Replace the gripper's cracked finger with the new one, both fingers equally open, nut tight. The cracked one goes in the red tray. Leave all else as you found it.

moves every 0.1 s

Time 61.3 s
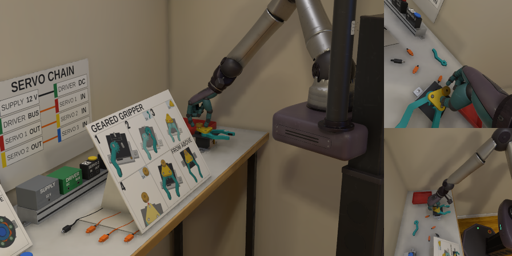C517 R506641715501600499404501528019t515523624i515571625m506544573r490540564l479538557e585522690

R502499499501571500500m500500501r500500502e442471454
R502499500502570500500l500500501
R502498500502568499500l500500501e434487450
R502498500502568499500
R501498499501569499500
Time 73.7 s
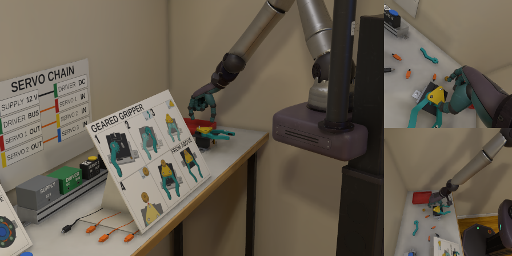C517 R509635714500600500410500544039t515509624i515584625m506543574r490540566l479539559e584513682

hold
hold
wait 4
R501501499
R501502499
R501506499
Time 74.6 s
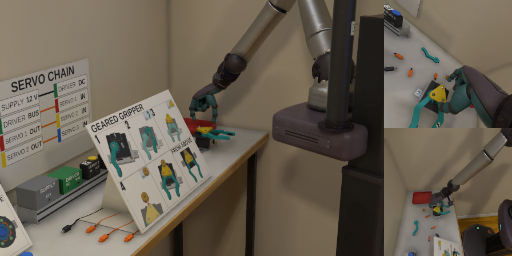C517 R510635714500600500410500544039t515509624i515584625m506543574r490540566l479539559e584513682

R500510499
R500514499
R500516499
R501515499
R501514499500499501500
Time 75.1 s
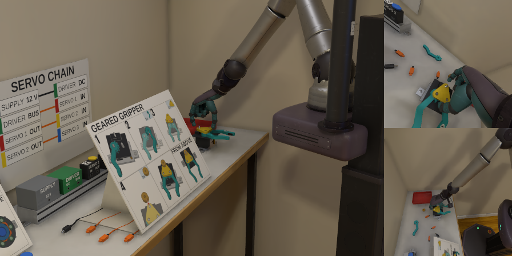C517 R510641713500600500410500544039t515509624i515584625m506543574r490540566l479539559e584517686

R501511500
R501509500
R501506499500500500500
R501504499
hold
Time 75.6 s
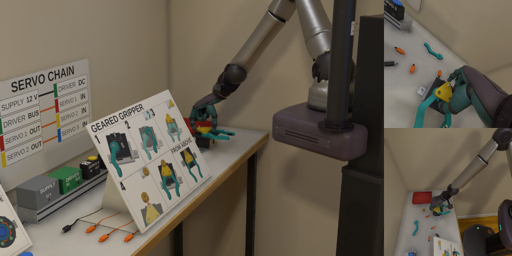C517 R510644713500600500410500543039t515509624i515584625m506543574r490540566l479539559e585521689

hold
hold
Rt500505500i499495500
hold
Ri500495500
Rt500504500i501500500
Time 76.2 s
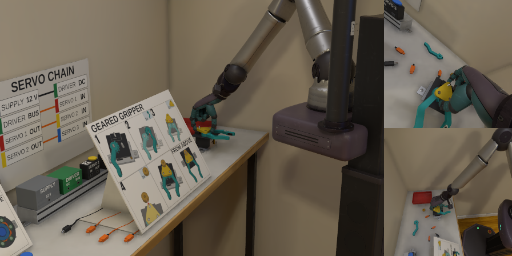C517 R510645713500600500410500543033t515513624i515580625m506543574r490540566l479539559e585521689

hold
Rt500499500i500498500
Rt500503500i500493500m500500499r500500499
Rt501508499i501489499m500500497r500500497l500500497
Rt501509499l501500497
